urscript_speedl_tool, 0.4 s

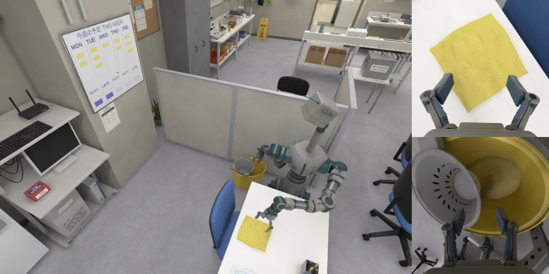R 557 1843 1670, -34 94 -5, 93 34 13, 60. L 362 1405 700, -45 87 -23, -49 -2 87, 96. Base. Camera 2197, -1 66 75, 100 1 0

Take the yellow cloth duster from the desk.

speedl(in_tool([0.012, 0.006, 0.141, 0.00, -0.04, -0.08]), a=5) # right
rq_move(96) # right
speedl(in_tool([-0.009, -0.006, 0.105, 0.00, 0.00, 0.00]), a=5) # left
rq_move(0) # left
set_base([0.000, 0.000, 0.000])
